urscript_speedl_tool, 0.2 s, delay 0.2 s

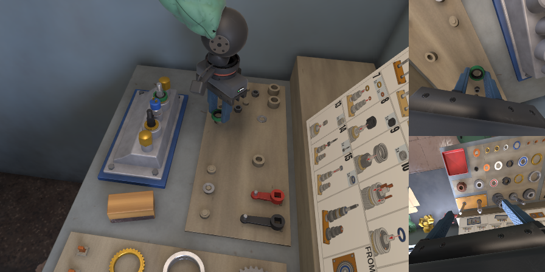R -91 200 -212, 0 100 0, 6 0 100, 110. L 47 528 529, 1 100 0, -66 1 75, 32. Base. Camera 601, 2 76 65, 100 -2 0

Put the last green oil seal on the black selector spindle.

speedl(in_tool([-0.003, 0.000, 0.002, 0.00, 0.00, 0.00]), a=5) # right
rq_move(0) # right
speedl(in_tool([0.177, 0.073, -0.142, 0.00, 0.00, 0.00]), a=5) # left
rq_move(255) # left
set_base([0.000, 0.000, 0.00])
